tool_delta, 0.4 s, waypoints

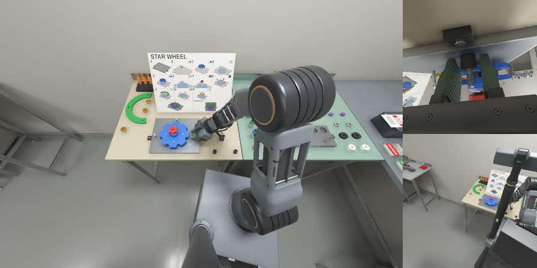R -34 602 339, -66 75 0, 0 0 -100, 29. Base. Head 12 60. Camera 638, 0 87 50, 100 0 0

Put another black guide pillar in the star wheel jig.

R483504473500504500507
